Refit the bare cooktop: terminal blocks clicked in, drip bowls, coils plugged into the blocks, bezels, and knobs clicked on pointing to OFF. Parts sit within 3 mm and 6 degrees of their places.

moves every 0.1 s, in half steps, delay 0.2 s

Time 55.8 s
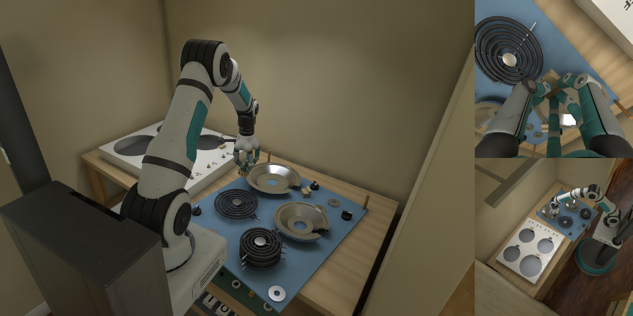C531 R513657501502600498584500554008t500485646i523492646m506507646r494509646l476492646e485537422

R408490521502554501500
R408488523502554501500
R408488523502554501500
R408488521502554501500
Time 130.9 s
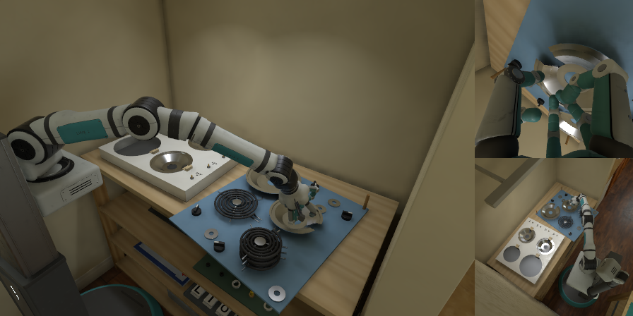C531 R564666445545584529437507578026t500461647i527492610m507509647r492510647l474492609e441577434

hold
R497498503
hold
hold
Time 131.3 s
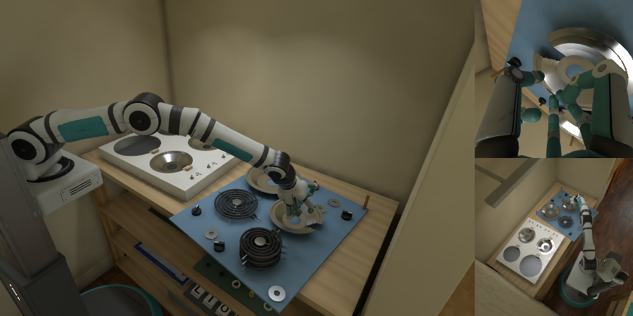C531 R564666449546584527440506580026t500461647i527492610m507509647r492510647l474492609e440575437

R496496499
hold
hold
hold
hold
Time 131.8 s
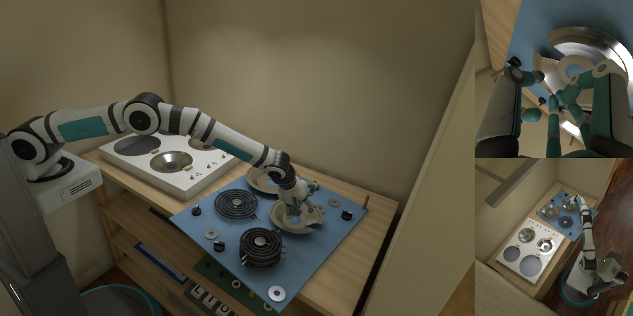C531 R564666449546584528440506580026t500461647i527492610m507509647r492510647l474492609e440575437

R498518499
R499538498500502500500
R499550498
R498548499501500498500
R496534501
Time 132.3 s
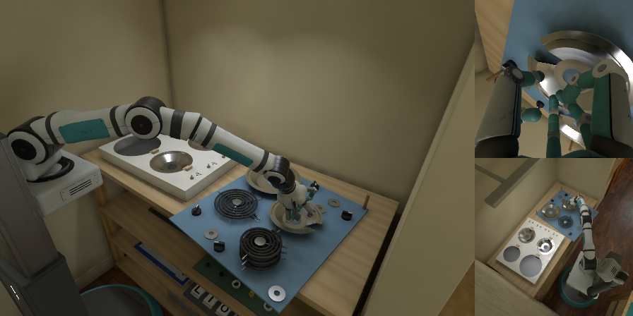C531 R564672449546585527441506580026t500461647i527492610m507509647r492510647l474492609e441578437

R496516499
R495508494
R494510492
R495510490
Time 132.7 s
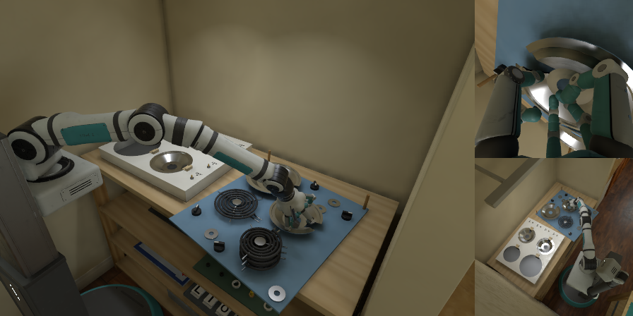C531 R564678449546584527441507580026t500461647i527492610m507509647r492510647l474492609e442583436

R494510492
R496508493
R495506494
R497504497
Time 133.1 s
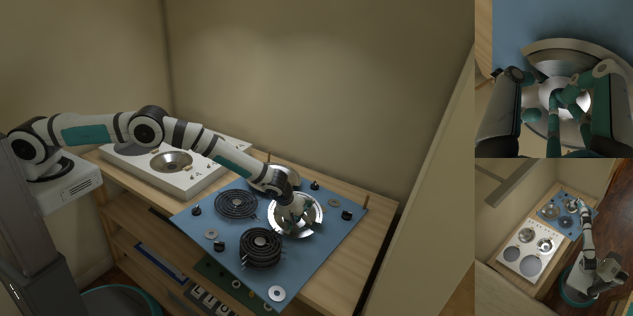C531 R564681447546584527441507580026t500461647i527492610m507509647r492510647l474492609e442584436

R497502497
Rm500499500
Ri501500501
Rm501499501
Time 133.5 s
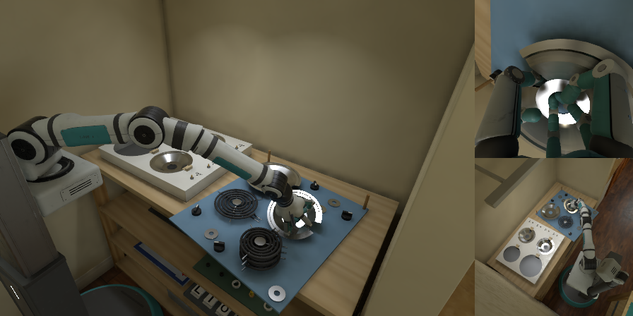C531 R564682447546584527441507580025t500461647i527492609m506508646r492510647l474492609e443585435

Rm501499501
Rt500511500
Rt500515504
Rt500518501m500501500
Rt500519499m500501499
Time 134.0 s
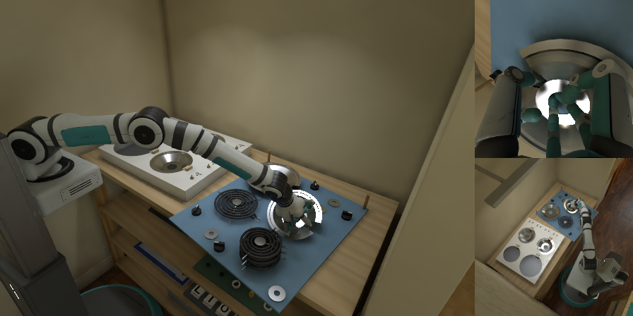C531 R564682447546584527441507580023t500464647i527492610m506507647r492510647l474492609e443585435

Rt500524494
Rt500526492m498499497r500496499
Rt500528488m496496496r498492497
Rt500524488i502499502m494491494r496485495
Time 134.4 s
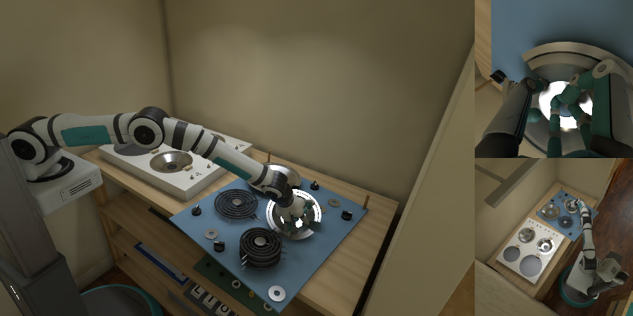C531 R564682446546584527441507580017t500478651i527492610m508511648r494514648l474492609e443585435

hold
Rm498492498r498491498
Rm498487496r497486495
Rm498482494r496480492
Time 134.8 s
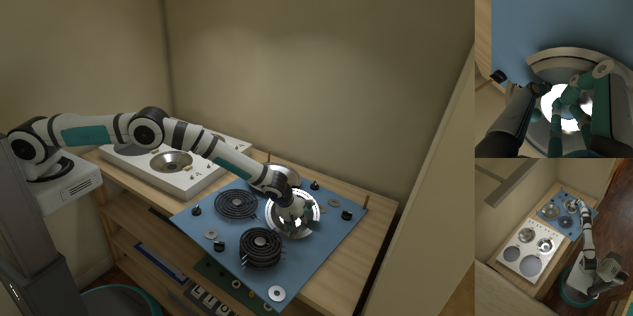C531 R564682446546584527441507580017t500484651i526493609m507514648r494516649l474492609e443585435

Rm497479491r498476489
R498498501m498480491r500474487
R498488501t500523488m499483492r500474486
R498474499
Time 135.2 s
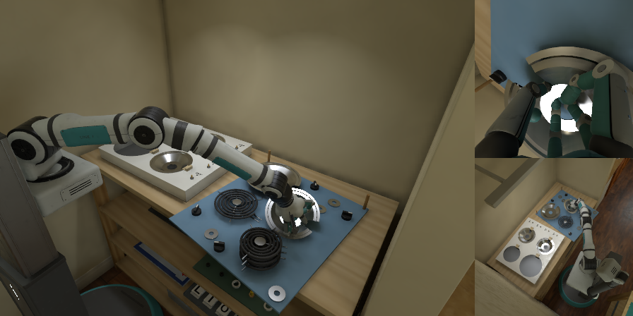C531 R563682446546584527440507580015t500483651i526492609m506512649r494515648l474492609e443585435

R498460499
R493452502r499501501
R479444515499500502500r498502502
R463438533497498503500
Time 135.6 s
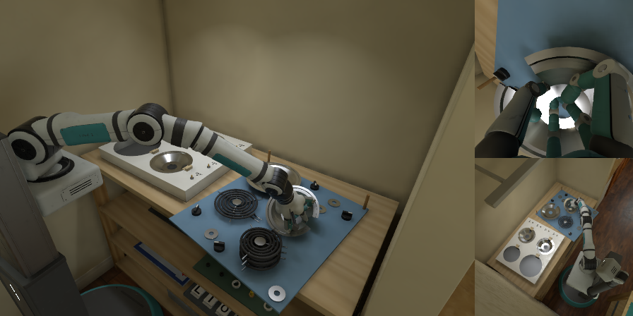C531 R564678447546584527441507580010t500481652i527492610m505509648r493509646l474492609e442582435

R442446558496498505500t500523488m499484492r496498501
R421462579494498507500r495495500l499499501
R410480589493496509500r493493499
R410490589493496509500
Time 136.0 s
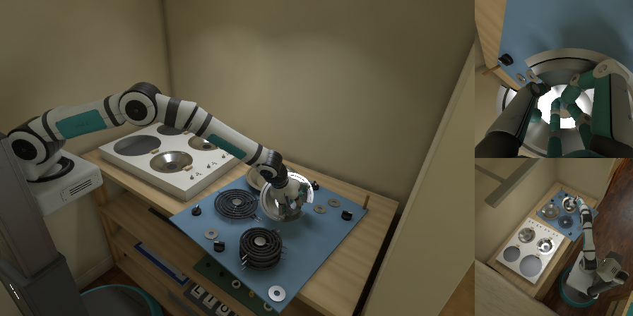C531 R556667454545586526440507580012t500483651i527492610m506510648r494513648l474493608e437566439

R410494589493496509500
R409494590491496508500
R409494590491496508500
R411494591493496509500
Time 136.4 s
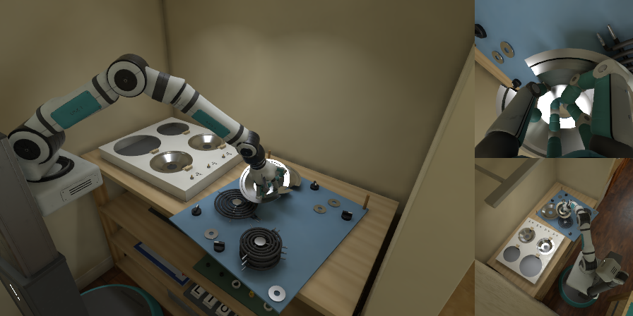C531 R537664473539589523438508578012t500483651i527492610m505510648r494512648l474492608e429551449

R413494592493496509500
R415494594493496509500
R418494597493496509500
R420494598491496508500
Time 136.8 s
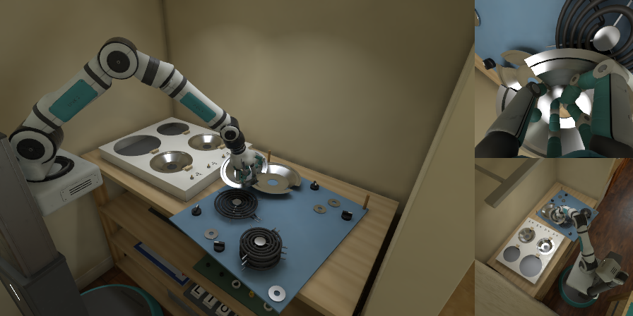C531 R518664494534592518435509576012t500483651i527492610m505510648r494512648l474492608e420542460

R422494598491496508500
R421494600493496509500
R423494601493496509500
R425494601493496509500
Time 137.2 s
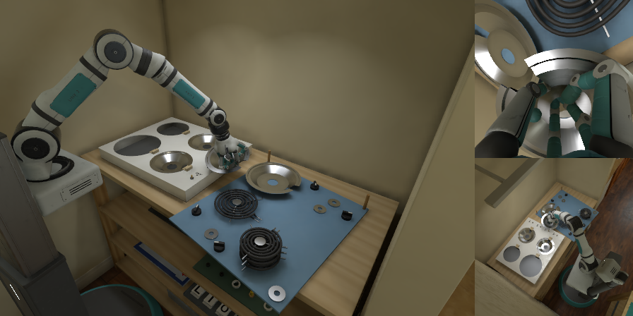C531 R500663515528595513432510573012t500483651i527493610m505510648r494512648l474492608e413539471

R427494602491496508500
R429494602491496508500
R430494605493496509500
R430496605493496509500
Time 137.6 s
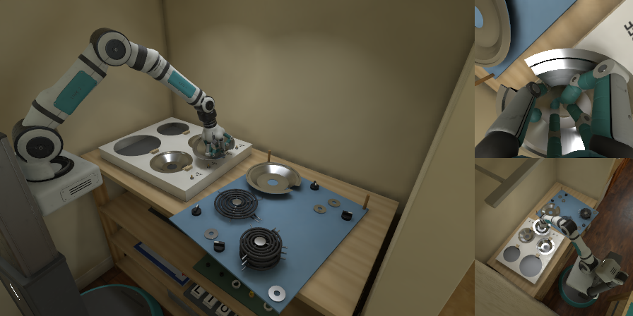C531 R484662538522597508430511570012t500483651i527493610m505510648r494512648l474492608e406540482

R430496605492496506500
R432496605492496506500
R434494606494496507500
R435494604493498509500
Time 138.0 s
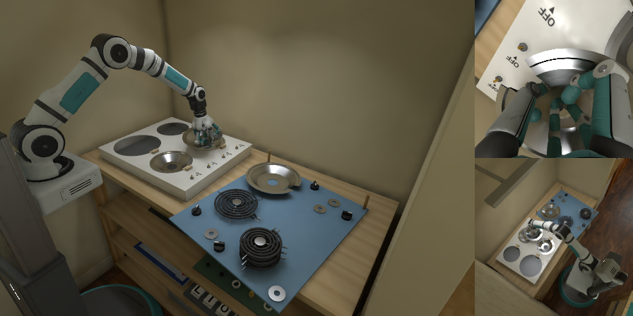C531 R468662561517599502427511568012t500483651i527493610m505510648r494512648l474492608e401546494

R437494605491498508500
R440496601492496506500
R448496587494496505500
R459494569497498503500
